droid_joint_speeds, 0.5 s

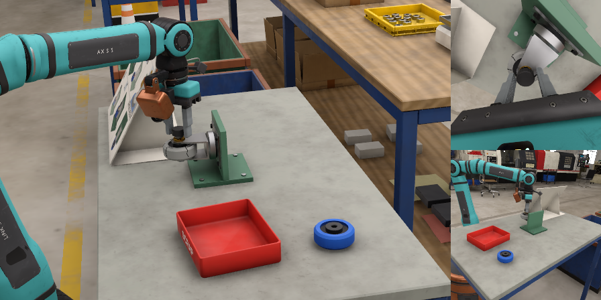R joints -26 -19 115 0 84 164, 417 176 121, 0 0 -100, 67 -74 0, 41. Camera 102 -1444 763, 23 89 -39, 96 -28 -6

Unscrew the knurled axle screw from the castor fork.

[0.00, 0.00, 0.00, 0.00, 0.00, 0.01, 0.99]
